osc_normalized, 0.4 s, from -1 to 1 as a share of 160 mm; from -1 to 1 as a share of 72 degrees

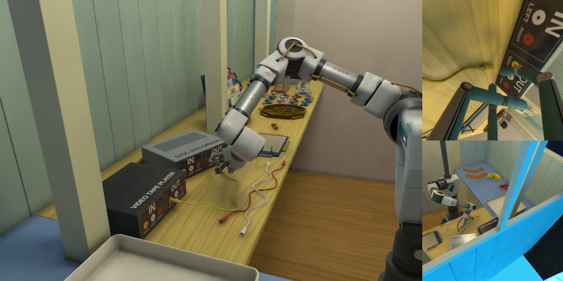R 602 -145 34, 49 -65 -59, 36 -47 81, 48, tips 0 52 156, 17 10 200, -17 10 200. Camera 237 888 553, 35 -87 -36, -93 -36 -3

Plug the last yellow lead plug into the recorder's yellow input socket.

[0.003, 0.002, -0.008, 0.000, -0.007, 0.004, 0.45, 0.000, 0.000, 0.000, 0.000, 0.000, 0.000, 0.000, 0.000, 0.000]
